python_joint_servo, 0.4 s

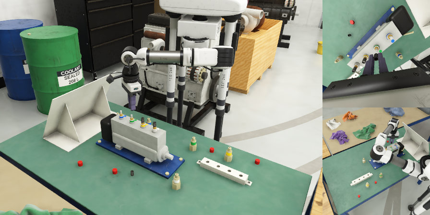R joints -34 107 85 110 72 89 -30, 661 -180 239, 0 0 -100, -72 -69 0, 13. Torso joints 668. Base. Camera 1612 250 809, -83 -26 -48, -30 95 1
arm.servo_j([-0.594, 1.874, 1.481, 1.914, 1.254, 1.549, -0.525])
arm.gripper.move(0.013)
torso.move(0.668)
base.move(0.000, 0.000, 0.000)

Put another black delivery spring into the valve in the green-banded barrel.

arm.servo_j([-0.589, 1.860, 1.501, 1.925, 1.270, 1.532, -0.536])
arm.gripper.move(0.000)
